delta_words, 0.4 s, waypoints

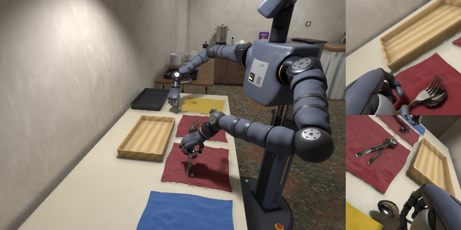R 21 576 1280, 0 100 0, -19 0 -98, 0, tips 18 37 107, 19 51 108, 7 44 65, -10 41 58, -22 41 52. L 81 556 744, 6 99 13, 98 -3 -19, 9, tips 17 -30 106, 18 -64 108, 7 -44 74, -10 -40 66, -21 -39 59. Base. Camera 1409, 0 44 90, 100 1 0

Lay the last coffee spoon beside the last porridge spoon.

R right 10 up 31 near 35 cw 4t501504498i500498498m500500500r500500500l501500500 L left 16 up 31 near 53 tipnear 1 cw 1 close 1t500500500i501501500m500500500r500500500l500500499
